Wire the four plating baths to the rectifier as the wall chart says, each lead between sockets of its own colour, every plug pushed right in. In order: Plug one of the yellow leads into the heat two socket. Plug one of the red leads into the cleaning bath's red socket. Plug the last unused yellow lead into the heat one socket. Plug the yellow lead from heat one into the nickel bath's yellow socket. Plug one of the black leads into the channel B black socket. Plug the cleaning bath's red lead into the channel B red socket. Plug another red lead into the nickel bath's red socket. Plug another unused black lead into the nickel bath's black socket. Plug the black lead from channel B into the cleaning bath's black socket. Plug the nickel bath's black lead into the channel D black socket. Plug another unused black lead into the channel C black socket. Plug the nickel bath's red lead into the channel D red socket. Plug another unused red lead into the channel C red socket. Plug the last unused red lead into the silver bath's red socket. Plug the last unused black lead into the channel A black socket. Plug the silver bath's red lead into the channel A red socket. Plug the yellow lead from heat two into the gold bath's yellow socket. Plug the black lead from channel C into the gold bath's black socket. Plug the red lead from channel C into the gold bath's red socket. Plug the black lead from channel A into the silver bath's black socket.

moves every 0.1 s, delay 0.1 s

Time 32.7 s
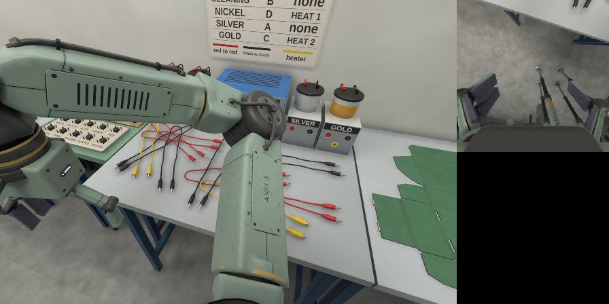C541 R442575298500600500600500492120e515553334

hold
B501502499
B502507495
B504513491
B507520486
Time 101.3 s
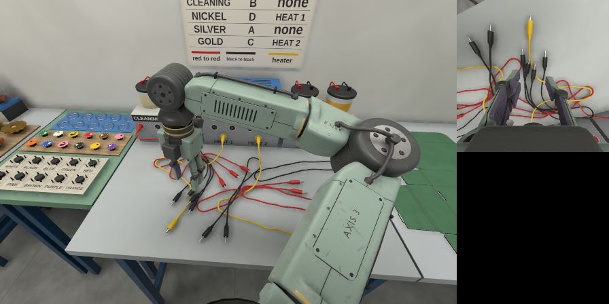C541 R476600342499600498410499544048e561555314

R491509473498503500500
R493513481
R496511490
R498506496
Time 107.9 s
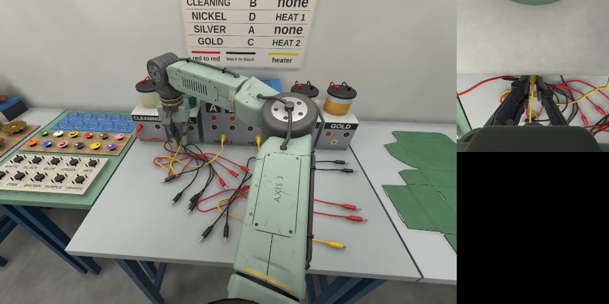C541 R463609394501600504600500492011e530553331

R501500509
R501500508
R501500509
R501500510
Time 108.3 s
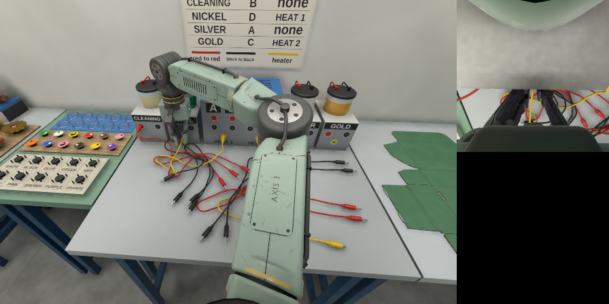C541 R463610397500600504600500492011e528554332

hold
hold
R501500503
R500500500e503495498
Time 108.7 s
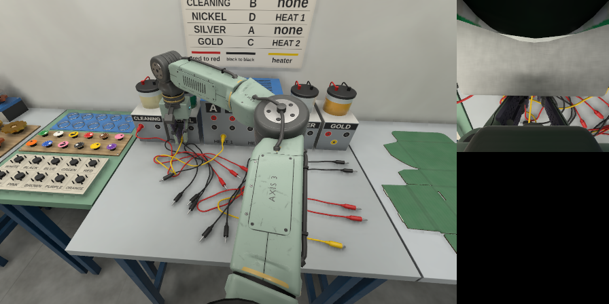C541 R463610398500600503600500492011e527554332

hold
R500500500
hold
hold
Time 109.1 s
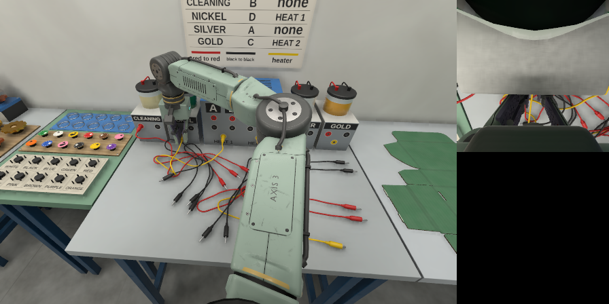C541 R463610398500600505600501492011e528553331

R500500500500500499510
R500500500500500499508
hold
hold
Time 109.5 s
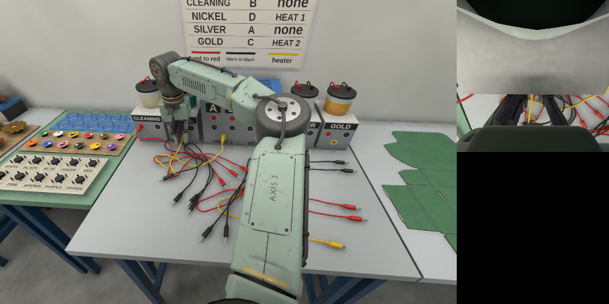C541 R463610398501600505600500492017e527553332

hold
hold
R500486499
R500472497500499501500
R499468488500493501500
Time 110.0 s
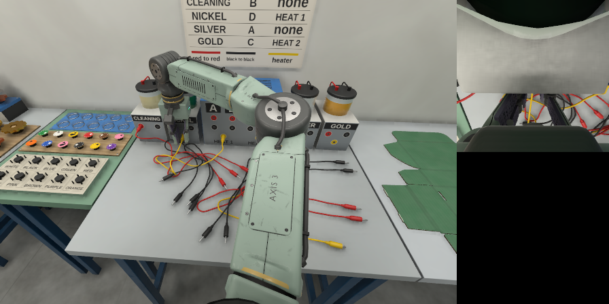C541 R463608397501600505600500492019e527552331

R500476476499486500529e512485491
R505486468499482499500e521488489
R512493464499481499500e529492487
R518498465499481500500e533497486
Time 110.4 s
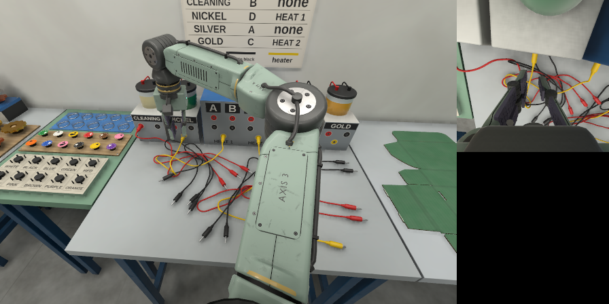C541 R464598389500600505600500509024e532547328

R523501466498481500500e535501484
R525502467498482500500e534502483
R526502468498482500500e533503482
R526502467498481499500e532504481
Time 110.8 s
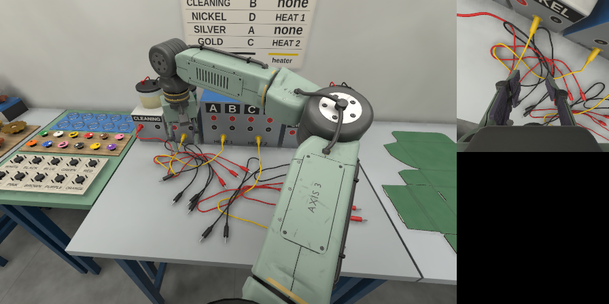C541 R472597375499600504594500534048e546546321

R526502467498481499500e531505480
R526502467498481499500e530506479
R524502470498479499500e527508481
R515502480499466499500e517512490
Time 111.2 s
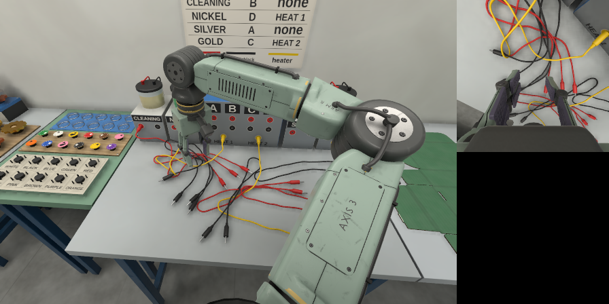C541 R482598362499600502582500558048e559548313

R506501492499451499500e507517501
R500501499499443499500e500518507
R500501501500442499500
R500500500500442500500e500503501
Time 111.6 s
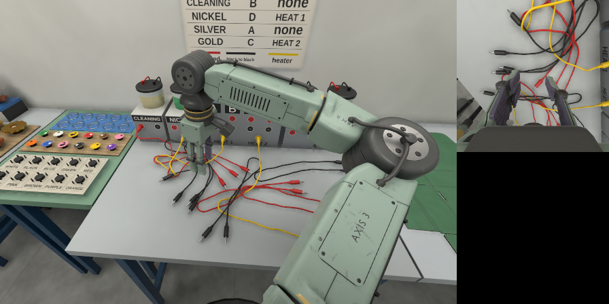C541 R486598357499600501533499595048e563554311

R500500500500442500500e500499500
R500500500501443499500e500500500
R500502498501445499500e500498499
R503508490500459499500e506498494
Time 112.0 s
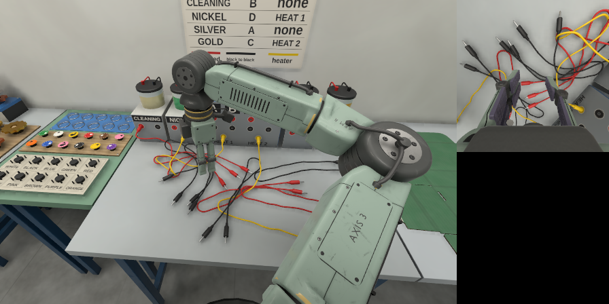C541 R486598357499600501453499588048e563556312

R504514482499478500500e509505493
R502516483498491500500e508508495
R499512491499498500500e503506499
R497506497
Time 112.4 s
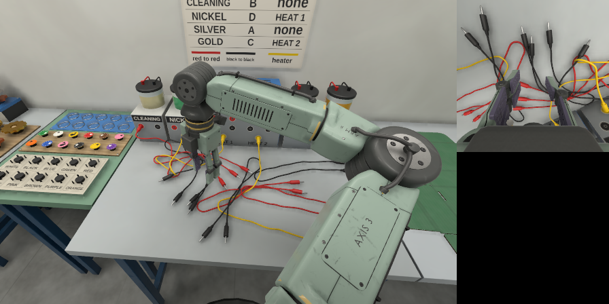C541 R487603351500600499422500563048e566557310

R498503499
hold
hold
hold
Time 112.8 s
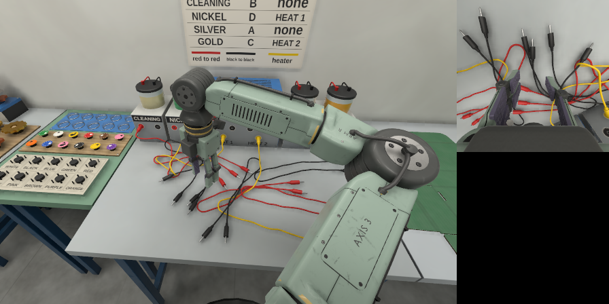C541 R486605350500600499422500563048e566558310

R496509495499499501468
R493518490498499502500
R491524488497499502500
R493523489497499502500
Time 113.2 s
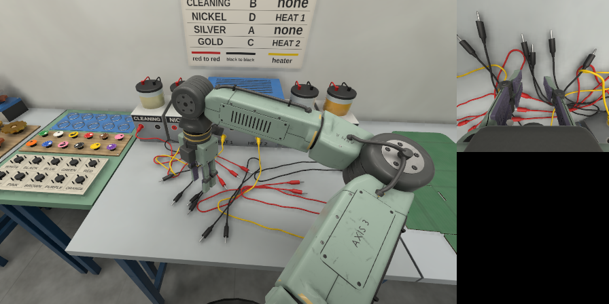C541 R484610348498600497422500562037e566560310

R495517493498498502500e502509500
R498510497
R500503500499500501500
R499501501499500501500
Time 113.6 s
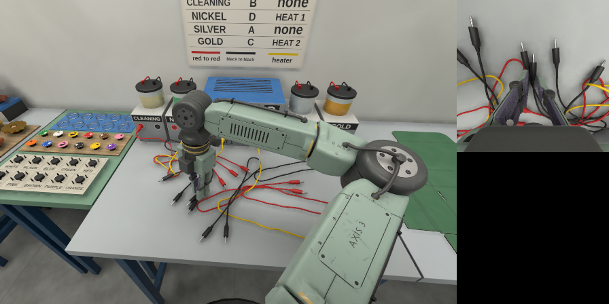C541 R483616345496600495421500561016e567564311

R497500503500497500500
R493500505500494500500
R491500506500493500500
R492500506500493500500
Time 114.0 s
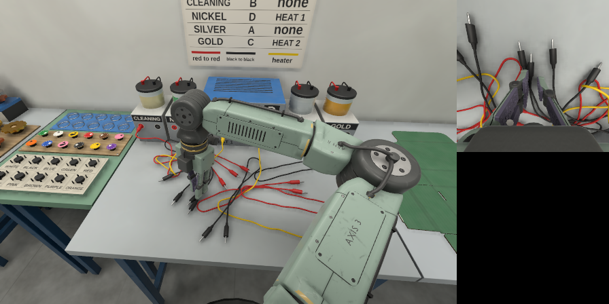C541 R481615347496600494418500557016e565565312

R495501504
R498501502500498500500
hold
hold
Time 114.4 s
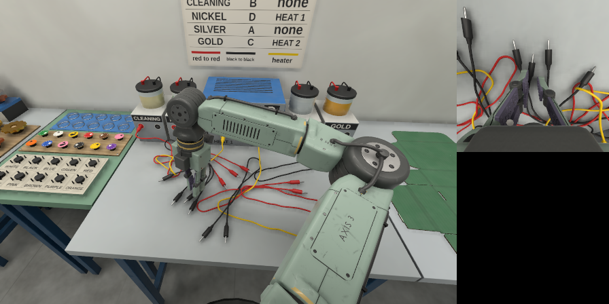C541 R479616348496600494415500552016e563565315

hold
R499500497505503497500
R499499495509506494500
R499499493512507493500
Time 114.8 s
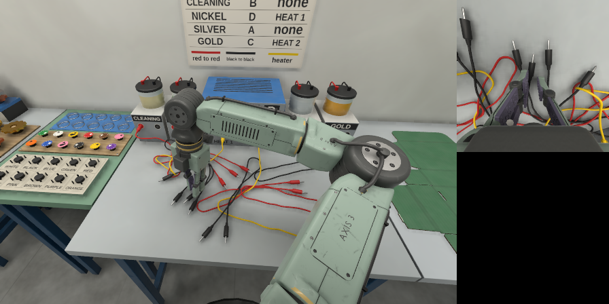C541 R479615347499600498416500554016e563564314

R499499494511506493500
Re496486500
R500500498502501498500
R501503500
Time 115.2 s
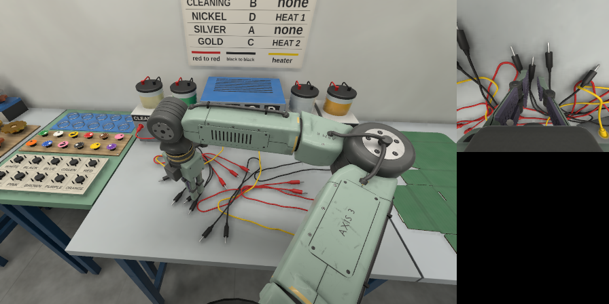C541 R479615346507599510420500560016e561558315

R500506500
R500506500
hold
hold
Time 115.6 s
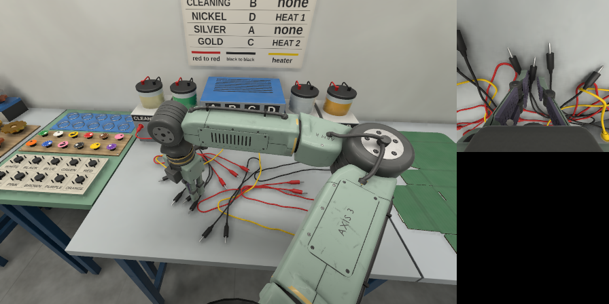C541 R479617345507599510420500560016e561558315

hold
hold
hold
hold
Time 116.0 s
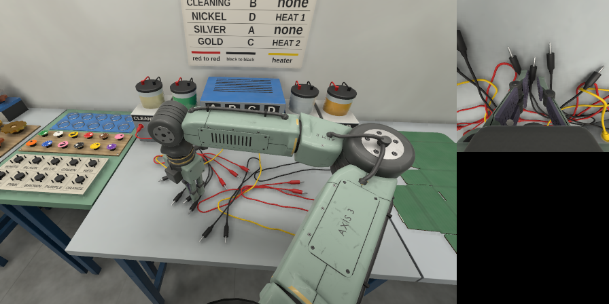C541 R479617345507599510420500560016e561558315

hold
hold
R500500500500501500484
hold
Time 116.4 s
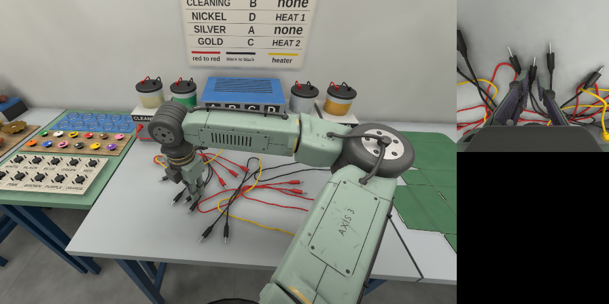C541 R479617345507599510420500560016e561558315

R500500500500500500500
hold
hold
hold
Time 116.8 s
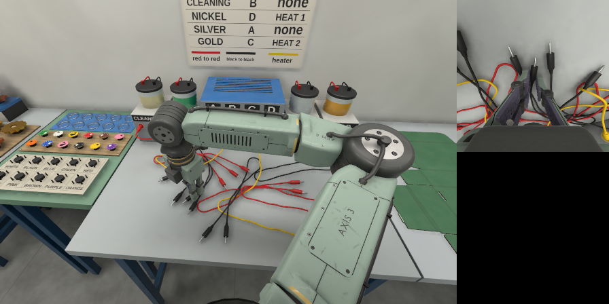C541 R479617345507599509420500560011e561558315

hold
hold
R500498501
R501486504
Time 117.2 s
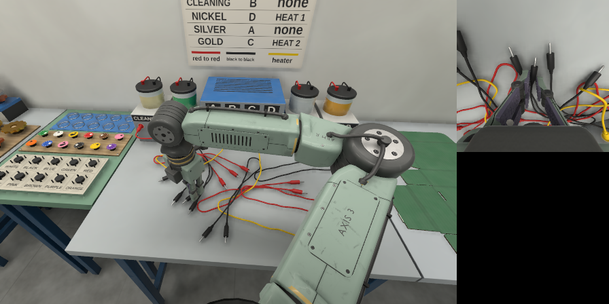C541 R479617345507599509420500560011e561558315

R502473508500501500500
R500464514499507501500
R496463520498514501500e489480503
R494466527498517502500e483480506
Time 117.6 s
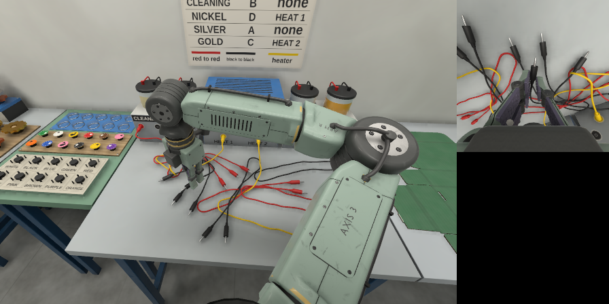C541 R479606350507599508424500565011e560555314

R493470530499521502500e482482507
R496482520501534502500e488485503
R499493508503548502500e495484497
R500499501504556503500e499484493
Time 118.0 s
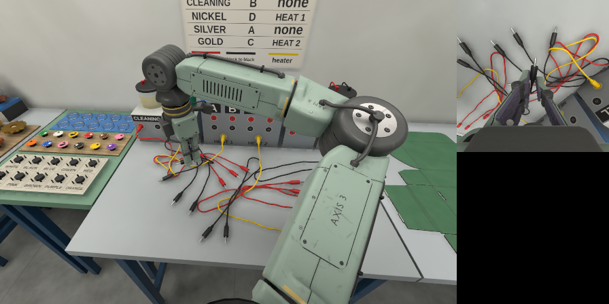C541 R477596359507600505456499590011e554547317

R500500500504557503500
R500500500504558503500e500498499
R500500499504558503500
R500501499504558503500e501501500
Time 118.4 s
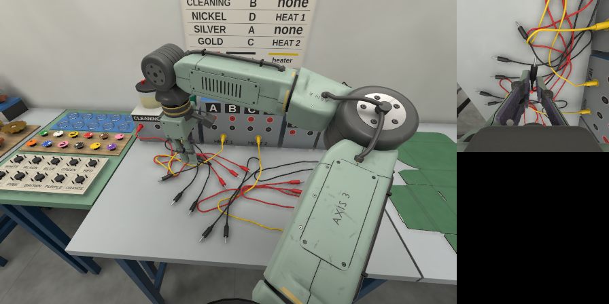C541 R477596359506600505536493593011e553543315

R502499502503555503500e500501501
R508493514501542503500
R517486528500529503500
R526486533500520502500
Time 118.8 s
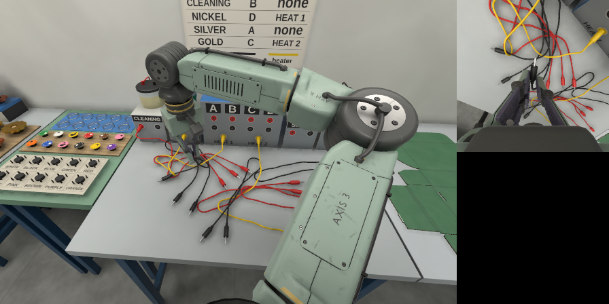C541 R479594363506600504587493549011e553543315

R532490531500518502500
R537498526500518502500e511501492
R539504521500517502500e514503490
R541507519500518502500e515504489
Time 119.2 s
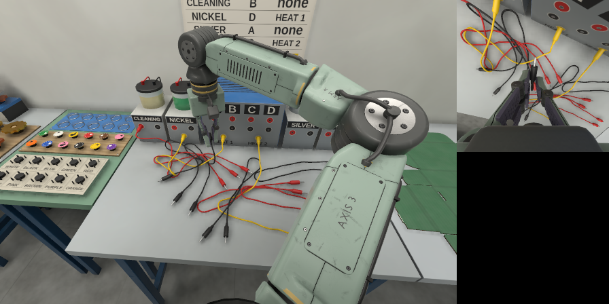C541 R493591374503600502597496525011e556544313

R539509520500518502500
R527513523500515502500
R512517524500511501500
R503516518500506500500
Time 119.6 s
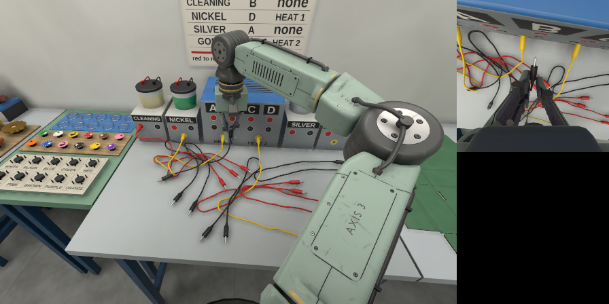C541 R506595383500600501600500503011e560546311

R499512510500502500500
R499506504
R500503502
hold
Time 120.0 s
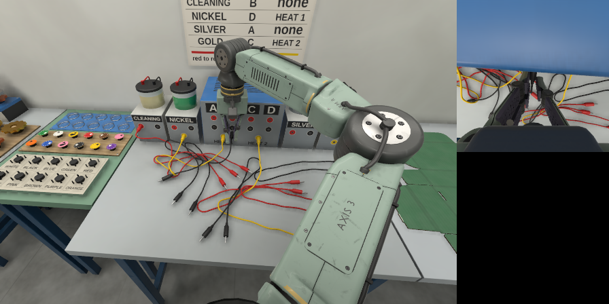C541 R506600387500600501600500499011e559550314

hold
hold
R499499504500501500500
R499498508
R500499510501501500500
